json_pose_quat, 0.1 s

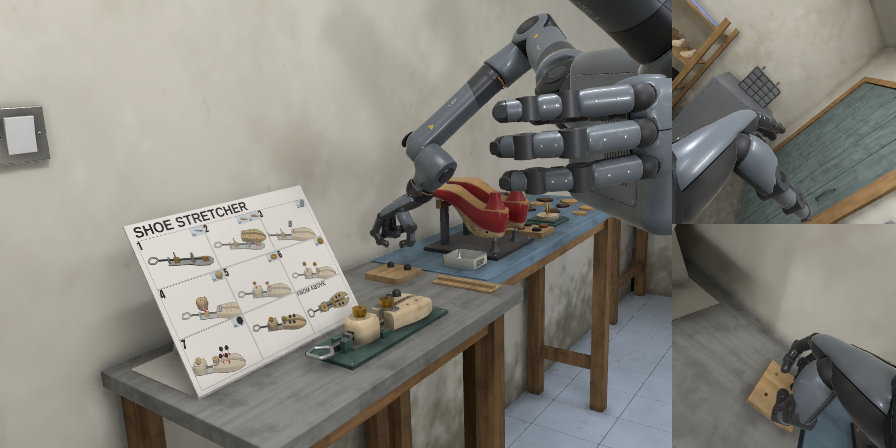R 378 -525 87, 1 0 -100, 79 -62 1, 12, tips 17 27 107, 26 66 109, 6 43 75, -13 40 66. L 375 424 430, 88 -48 -5, -48 -88 1, 96, tips 17 13 122, 29 -106 123, 6 -107 125, -18 -107 121. Base. Camera 532 894 465, -1 -98 -22, -100 3 -6
{"right": {"position": [0.378, -0.525, 0.087], "rotation": [0.002, 0.900, 0.436, 0.004], "gripper": 0.012, "thumb": [0.017, 0.027, 0.107], "index": [0.026, 0.066, 0.109], "middle": [0.006, 0.043, 0.075], "ring": [-0.013, 0.040, 0.066]}, "left": {"position": [0.375, 0.424, 0.430], "rotation": [0.174, 0.704, -0.176, 0.665], "gripper": 0.096, "thumb": [0.017, 0.013, 0.122], "index": [0.029, -0.106, 0.123], "middle": [0.006, -0.107, 0.125], "ring": [-0.018, -0.107, 0.121]}, "base": [0.000, 0.000, 0.000]}

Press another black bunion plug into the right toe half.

{"right": {"position": [0.352, -0.564, 0.074], "rotation": [0.001, 0.897, 0.443, 0.003], "middle": [0.006, 0.044, 0.074]}}
